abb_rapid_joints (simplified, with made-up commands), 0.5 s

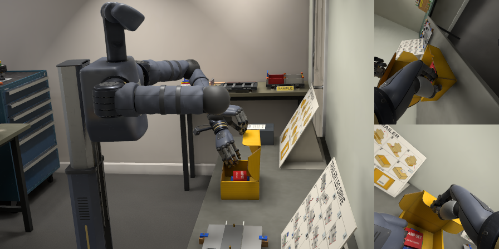R joints 89 6 -102 116 28 -106 112, 486 53 212, 42 -3 -91, 91 -7 42, 0, tips 15 46 123, 24 49 125, 4 47 123, -12 44 120, -27 49 109. L joints 83 56 -119 117 75 -11 -41, 440 113 56, 41 -16 -90, 11 99 -12, 3, tips 15 -37 124, 22 -55 126, 4 -56 125, -13 -56 122, -28 -51 110. Torso joints 713. Base. Camera 447 -1646 736, -9 96 -28, 100 8 -6
T_ROB_R: MoveAbsJ [89.2,6.0,-102.2,116.3,27.5,-106.3,112.0], v10, fine, tool0;
T_ROB_R: g_MoveTo 0.0;
T_ROB_R: Set_thumb [14.9,45.5,122.6];
T_ROB_R: Set_index [23.6,49.4,125.5];
T_ROB_R: Set_middle [4.3,47.0,123.1];
T_ROB_R: Set_ring [-11.7,44.0,120.2];
T_ROB_R: Set_little [-27.4,48.7,108.8];
T_ROB_L: MoveAbsJ [83.1,55.8,-119.5,117.2,75.2,-11.4,-41.3], v10, fine, tool0;
T_ROB_L: g_MoveTo 3.4;
T_ROB_L: Set_thumb [14.8,-36.8,123.9];
T_ROB_L: Set_index [21.5,-54.9,125.6];
T_ROB_L: Set_middle [3.8,-55.5,125.3];
T_ROB_L: Set_ring [-12.7,-56.1,121.6];
T_ROB_L: Set_little [-27.6,-51.4,109.6];
Set_torso [712.7];
Set_base [0.0,0.0,0.0];

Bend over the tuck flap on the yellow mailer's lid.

T_ROB_R: MoveAbsJ [86.6,3.3,-111.0,114.7,17.1,-108.1,117.6], v80, fine, tool0;
T_ROB_R: Set_thumb [17.3,60.0,117.3];
T_ROB_R: Set_index [20.0,40.4,121.6];
T_ROB_R: Set_middle [4.7,45.9,123.3];
T_ROB_R: Set_ring [-11.7,49.0,121.0];
T_ROB_R: Set_little [-27.4,52.7,108.9];
T_ROB_L: MoveAbsJ [82.7,55.8,-119.4,117.0,74.9,-11.1,-41.1], v10, fine, tool0;
T_ROB_L: g_MoveTo 0.0;
T_ROB_L: Set_thumb [19.8,-72.9,104.4];
T_ROB_L: Set_index [19.3,-33.7,115.2];
T_ROB_L: Set_middle [5.0,-44.5,119.6];
T_ROB_L: Set_ring [-11.8,-49.5,118.8];
T_ROB_L: Set_little [-27.7,-51.3,109.6];
Set_torso [715.0];
